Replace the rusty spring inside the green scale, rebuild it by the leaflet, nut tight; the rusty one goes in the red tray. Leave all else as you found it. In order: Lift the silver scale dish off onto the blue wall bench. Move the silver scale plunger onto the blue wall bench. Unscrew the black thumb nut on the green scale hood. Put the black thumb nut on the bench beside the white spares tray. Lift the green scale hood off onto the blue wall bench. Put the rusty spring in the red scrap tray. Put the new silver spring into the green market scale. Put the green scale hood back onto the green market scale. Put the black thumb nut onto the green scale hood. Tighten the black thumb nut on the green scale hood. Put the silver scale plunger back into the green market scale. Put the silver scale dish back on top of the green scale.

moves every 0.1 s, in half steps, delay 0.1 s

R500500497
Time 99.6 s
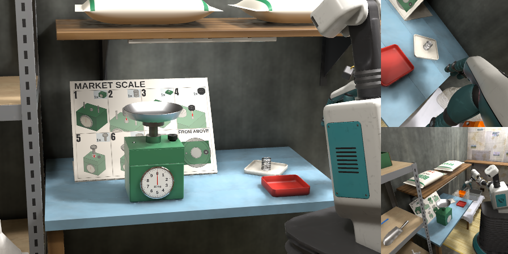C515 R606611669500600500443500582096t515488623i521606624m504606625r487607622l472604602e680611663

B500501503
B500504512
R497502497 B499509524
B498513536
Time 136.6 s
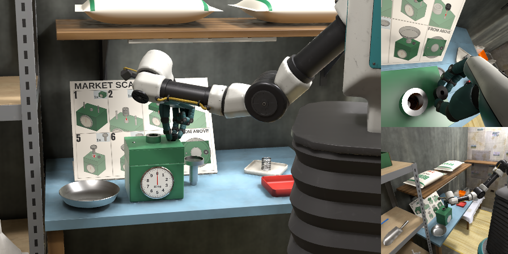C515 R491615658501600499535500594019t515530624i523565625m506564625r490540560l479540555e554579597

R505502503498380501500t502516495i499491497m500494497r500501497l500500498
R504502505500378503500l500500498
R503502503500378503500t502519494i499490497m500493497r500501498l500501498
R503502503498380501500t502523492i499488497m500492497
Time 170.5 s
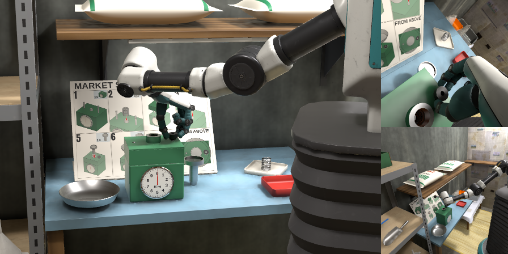C515 R491614658500600500584500554021t515529624i523566625m506565625r490540565l479539559e538561600

R506500500500474500500t502519494i499489497m500490497r500500497l500500497
R504502502498450501500t503525491i498487496m499489496l501500497
R504502502498430501500m499490496r500500497
R504502502500418500500t502524491i498487496m500489496r500500497l501501498
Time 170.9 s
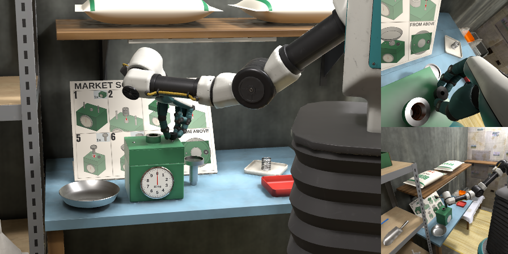C515 R491614658499600500562501579018t516531624i524564625m505563625r490540562l479539556e547572598

R505502503500404500500l500500498
R505502503500388500500i498486496r500500497l500500498
R505502503500380500500m499489495r500501497l500500498
R504502505498378501500
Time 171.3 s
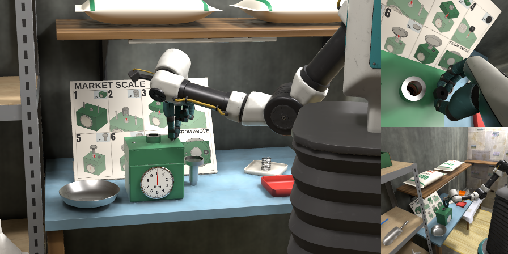C515 R492614658500600500489500599018t516531624i524564626m506563625r490540559l479540554e566585599

R504502505498380501500r500501498l500501498
R504502505498384501500
R503502503498386501500
R503502503498390501500t501524491r499501499l500501499
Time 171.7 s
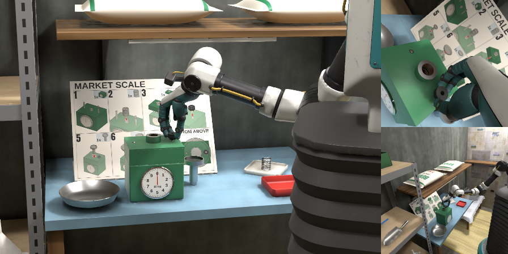C515 R492614658501600500418501557018t516531624i524564626m505563625r490541557l478541552e584583613

R503502503498420501500
R503502503497464503500
Rr500501499
hold
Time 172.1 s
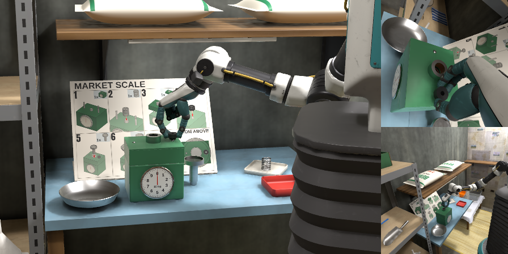C515 R492614659500600500403500524018t515531624i524564626m505563625r490542556l478541551e588579620

Rt501523491i498487495m500490496
Rt500511496i499494498m500495498
R503502503500502500500t500499500i500501500m500501500
R503502503500510500500t500498500i500503500m500503500
R504502502500522500500t500497500i500505500m500505500
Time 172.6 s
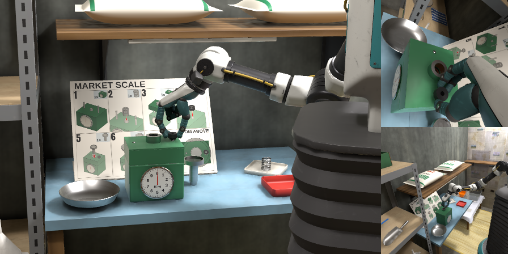C515 R491614659500600499404500527022t515528624i524565626m505564625r490543556l478541551e588579620

R504502502500548500500t500495500i500507500m500507500r500499502l500499502
R506504500500582500500t500495500i500504500m501504500r500498506l500499503
R506504500500606500500t500497500r500500505l501497504
R503502500500618500500m501501501r500499503l501499505
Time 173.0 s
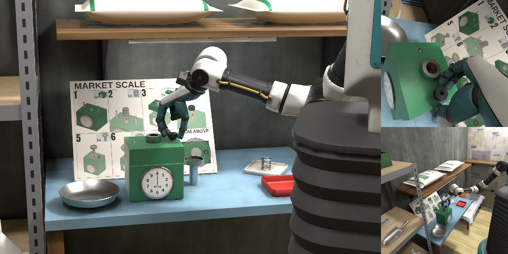C515 R492614659499600499430500572032t515523624i524571625m506570625r490541560l478540554e582585610

R503502500502622499500r500500502
R502502499500624497500r500500502
R502502499502624499500r500500502l500500502
R502500499502616499500r500500502
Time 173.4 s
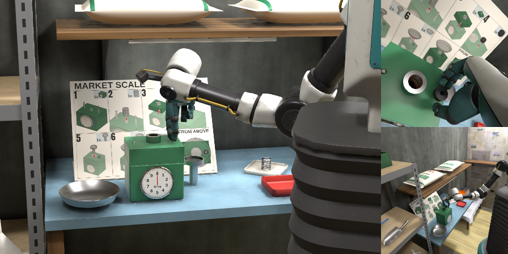C515 R492614659499600499510501599033t515523624i524571625m507571626r490541563l479539558e562583598

R502500499502610499500r500500502
R503498500500592497500r500500502l501500501
R503500500500576497500
R503502500499568498500r500499501
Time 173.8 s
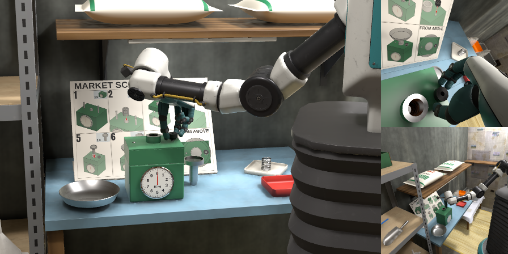C515 R491614658499600500571500570033t515523624i524571625m507571626r490541565l479539559e544569598

R504500499500550500500
R506498500500526500500
hold
hold
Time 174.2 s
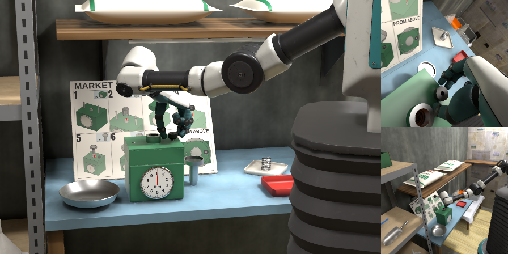C515 R491614658500600500586500552033t515523624i524571625m507571626r490540566l479539560e537560600

hold
R506502500500498500500t500511500i500488500m500488500
R506502500500496500500t500503500i500498500m500497499
Rt501512497i499494498m499493497r500500498l500500498
R504502499498496501500t500504499i499496499m500496499r500501500l499500500
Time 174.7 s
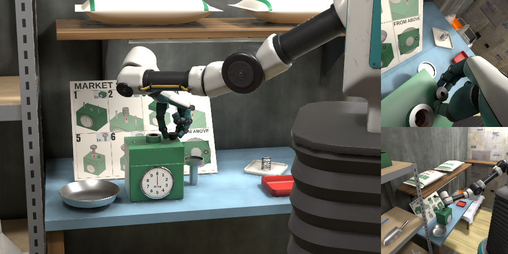C515 R491614659500600500585500553024t515527624i524566626m507566625r490540566l479539560e538561600

R504502499498488501500t501513497i499490498m500491498r500501498l500500498
R506500500500474500500t502521494i498486497m500487496r500500497l500500497
R506502500500452500500t502524492i498486496m499487495r500500497l501501497
R506502500500430500500t502525491r500500497l501501498
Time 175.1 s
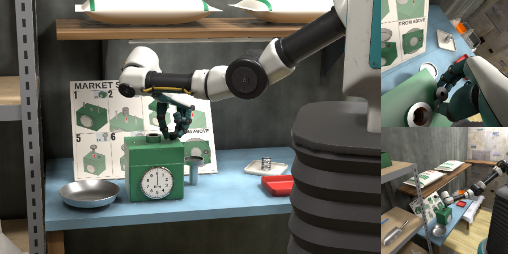C515 R491614658500600500577500564019t516529624i524563625m507563625r490541563l479539557e543568599

R504502502498416501500r500500497l501501498
R504502502498404501500t501524491i498486495l500500498
R505502503500394500500m500488495r500500497l500500498
R505502503501388502500
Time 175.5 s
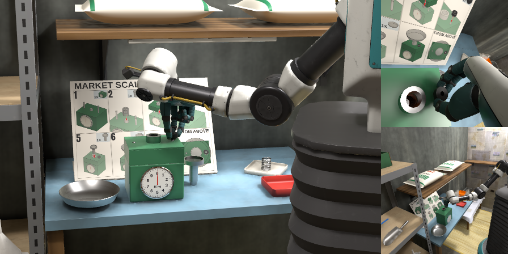C515 R492614658500600499523501597018t516530624i524563625m506562625r490540560l479540554e560582598

R505502503500390500500t500524491r500501498l500501498
R504502505498390501500
R504502505498406501500
R504498505500448503500i498487496r499501498l500501499
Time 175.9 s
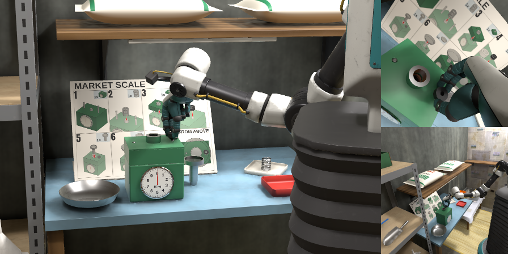C515 R492613659500600500447500585018t516530624i524563625m506563625r490541558l478541552e579586607

R503496503498482501500
hold
hold
hold
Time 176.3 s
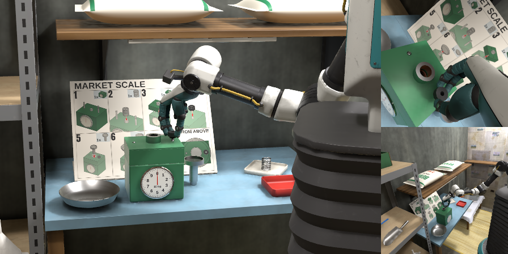C515 R491613658500600499434500576018t515530624i525563626m506563625r490542556l478542551e580585608

hold
hold
hold
R504502505
hold
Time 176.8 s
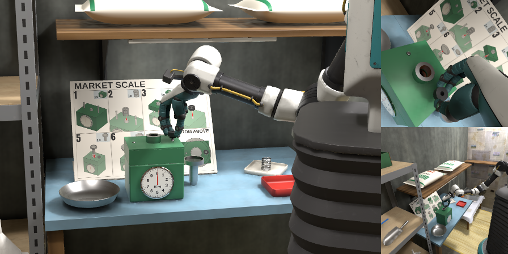C515 R492613659500600499435500576018t515530624i525563626m506563625r490542556l478542551e581585609

hold
hold
R504488502
R510476505
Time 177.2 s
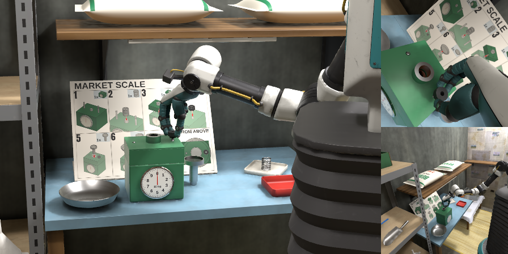C515 R492612659500600499435500576018t515530624i525563626m506563625r490542556l478542551e581585609

R529480518500504500500
R555496532500508500500
R578510546500510500500
R593520555500512500500
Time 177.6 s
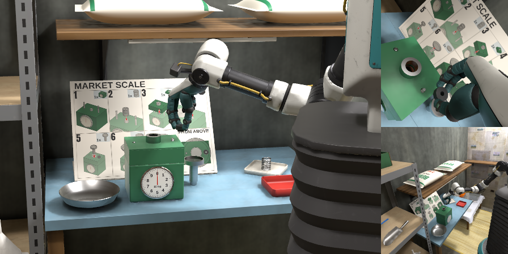C515 R501609665500600500438500579018t515530624i525563626m506563625r490542556l478542551e591582617

R597530556500514500500
R594538556498514501500
R589548553498514501500
R583560547500514500500
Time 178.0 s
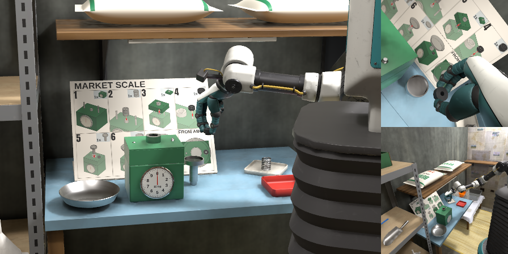C515 R520617676499600499447500585018t515530624i525563626m506563625r490542556l478542551e611572627

R577576542500514500500
R564588537500514500500
R552598529500514500500
R544602523500512500500
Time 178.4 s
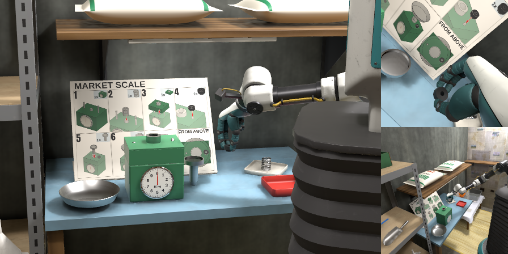C515 R533634684499600499456501590018t515530624i525563626m506563625r490542556l478542551e617573625

R530594516502510499500
R520582511503510500500
R510558505t500523491i497486495r500501500
R504536502
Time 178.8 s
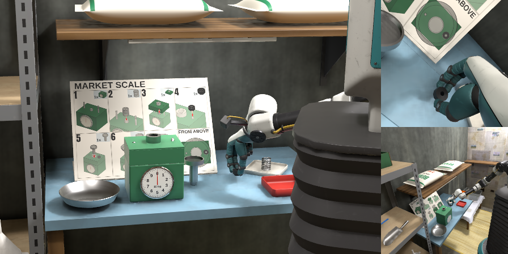C515 R538651686499600499462500592018t515530624i525563625m506563625r490542556l478542551e611581618

R501516502500500500500
hold
R501504502
hold
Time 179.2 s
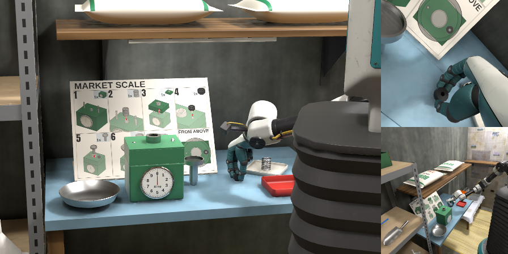C515 R538652686500600500462500592018t514529624i524562625m506563625r490543556l478542551e610581617

Rt502518495i498490497m500491496
Rt501506499i499497499m500497499
R503502503t500499500i500501500m500501500
Rt500498500i500503500m500503500
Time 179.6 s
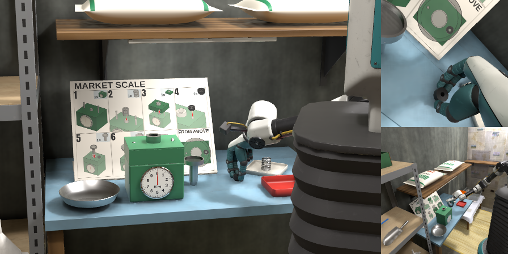C515 R538652686500600500462500592021t514527624i524563625m506563625r490543556l478542551e610581617

Rt500496499i500505500m500505500
Rt500484500i500518500m500518500r500499502l501498502
R501500502t501473500i500528500m500528500r500498506l500499503
R501482502t501479501i500522500m500523500r500499504l501498505
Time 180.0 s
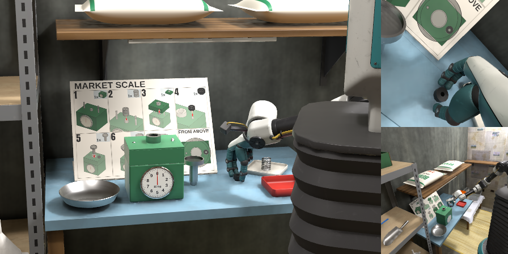C515 R538652686500600500462500592053t514513624i524581626m506581626r490541558l478541553e610581617

R500460500r500499503l500499503
R495436491500508500500m500503500r500500502
R486418483500514500500l500500502
R469412477500514500500r500500502
